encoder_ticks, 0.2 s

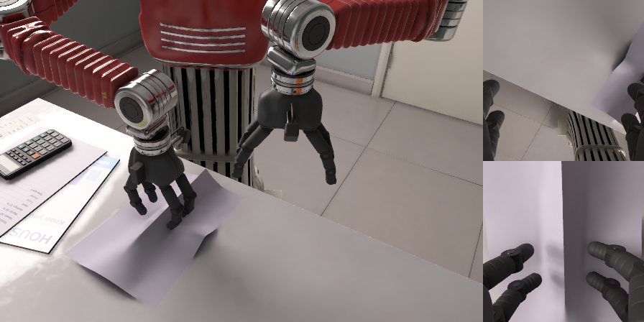R joints 92 14 -95 80 86 -83 3, 559 -10 37, 0 0 -100, 44 90 0, 54, tips 18 -38 147, 18 33 147, -18 33 147, -18 -33 147. L joints 98 39 -83 91 -89 98 -38, 571 206 170, 0 0 -100, 0 -100 0, 126, tips 18 74 147, 18 -74 147, -18 -74 147, -18 74 147. Torso joints 335. Camera 1118 184 620, -77 -7 -63, -9 100 1
3097,2203,964,2960,3026,1108,2082,54,18,-38,147,18,33,147,-18,33,147,-18,-33,147,3168,2492,1108,3080,1036,3165,1614,126,18,74,147,18,-74,147,-18,-74,147,-18,74,147,335

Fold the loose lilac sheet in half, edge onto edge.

3097,2203,964,2960,3026,1108,2082,60,18,-38,147,18,38,147,-18,37,147,-18,-38,147,3168,2492,1108,3080,1036,3165,1614,126,18,74,147,18,-74,147,-18,-74,147,-18,74,147,335
